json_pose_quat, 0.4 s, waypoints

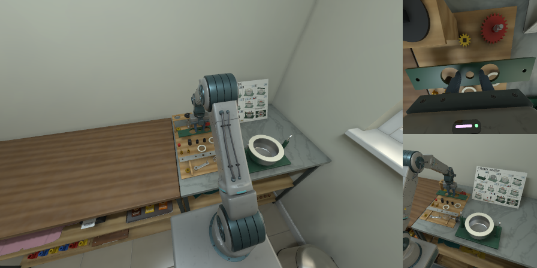R 623 -16 84, 0 -1 -100, -1 -100 1, 41. Base. Head -14 46. Camera 2 130 696, 68 -17 -72, -25 -97 0
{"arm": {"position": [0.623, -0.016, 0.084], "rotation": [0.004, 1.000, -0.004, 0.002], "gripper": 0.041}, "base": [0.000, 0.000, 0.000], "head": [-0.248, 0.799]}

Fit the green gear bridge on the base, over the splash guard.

{"arm": {"position": [0.529, -0.134, 0.163], "rotation": [0.004, 1.000, -0.005, 0.002], "gripper": 0.033}}
